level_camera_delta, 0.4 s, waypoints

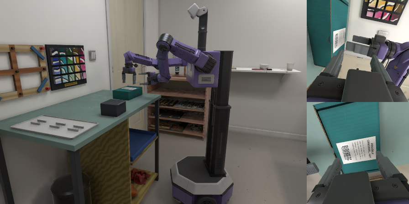R -203 262 1641, -3 100 1, -90 -3 43, 88. L -99 228 1592, -90 11 42, -10 -99 5, 70. Base. Camera 383, 0 26 97, 100 0 0

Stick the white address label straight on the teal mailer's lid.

R501456500500500500500 L500500500 B500500500
